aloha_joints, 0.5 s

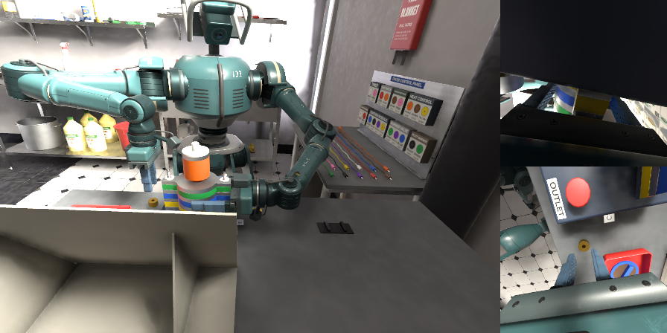R joints 104 65 -108 131 -89 82 -10, 340 -241 896, 0 0 -100, 97 -25 0, 30. L joints 67 15 -84 62 -16 59 80, 480 -117 936, -30 -95 -3, 95 -30 0, 94. Torso joints 341. Base. Camera 969 -167 1253, -84 29 -45, 30 95 5
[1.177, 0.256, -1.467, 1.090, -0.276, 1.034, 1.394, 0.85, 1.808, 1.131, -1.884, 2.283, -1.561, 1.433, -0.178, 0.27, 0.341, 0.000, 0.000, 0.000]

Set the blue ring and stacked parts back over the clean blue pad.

[1.178, 0.253, -1.463, 1.085, -0.278, 1.037, 1.385, 0.76, 1.808, 1.131, -1.885, 2.283, -1.561, 1.433, -0.179, 0.27, 0.342, 0.000, 0.000, 0.000]
